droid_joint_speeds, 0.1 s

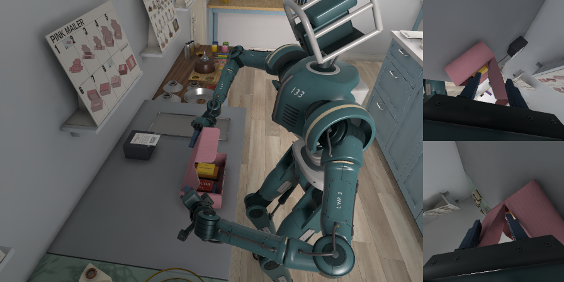R joints 68 63 -105 118 -33 -2 24, 431 -99 112, 45 79 -41, -45 -20 -87, 55. L joints 34 59 -45 99 123 -54 -133, 457 173 142, 15 -88 -45, 56 -30 77, 54. Torso joints 419. Base. Camera 466 807 869, -9 -78 -62, -99 11 0

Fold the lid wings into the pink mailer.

[0.10, 0.41, 0.14, 0.00, 0.14, 0.59, 0.17, 0.51, 0.34, -0.10, -0.27, -0.28, 0.23, -0.28, 0.41, 0.51, 0.002, 0.000, 0.000, 0.00]
